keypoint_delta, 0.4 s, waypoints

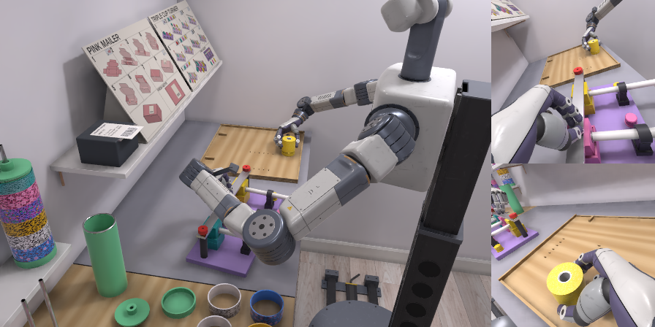R 198 810 1565, 6 65 -76, -100 0 -8, 51, tips 16 13 124, 24 79 125, 6 79 125, -10 40 63, -22 40 57. L -48 738 1074, 34 93 17, -1 18 -98, 4, tips 16 -38 124, 24 -56 126, 6 -56 125, -10 -41 66, -21 -39 59. Base. Camera 861, 1 50 87, 100 -1 0

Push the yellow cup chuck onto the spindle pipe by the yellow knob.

R518453491487498498516508508t502529494i499484498m500484496r500500495l500501497 L500517500502502484502499508t493513502i500500500m500500501r500500500l501500500 B500500500
